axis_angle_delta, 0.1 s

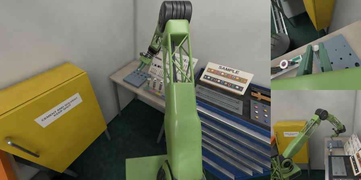R 863 84 177, -37 63 -69, 83 56 7, 17. Base. Head -5 44. Camera 22 187 741, 72 -6 -69, -9 -100 0

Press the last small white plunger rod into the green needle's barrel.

position: -3.7 -3.4 2.7; rotation: 0.78 0.61 -0.15 13.2; gripper: 0.0
base: 0.0 0.0 0.0
